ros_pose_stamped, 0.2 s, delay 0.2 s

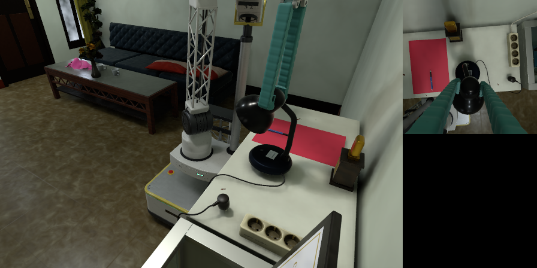R 382 468 279, -1 -1 -100, 98 -20 -1, 64. Camera 1080 610 581, -73 -41 -55, -50 86 2
pose: {position: {x: 0.3817, y: 0.4680, z: 0.2795}, orientation: {x: 0.774, y: 0.633, z: -0.006, w: 0.001}}
gripper: {position: 0.0640}

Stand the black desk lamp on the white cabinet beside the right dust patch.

pose: {position: {x: 0.4254, y: 0.5294, z: 0.2809}, orientation: {x: 0.759, y: 0.651, z: -0.001, w: -0.008}}
gripper: {position: 0.0446}
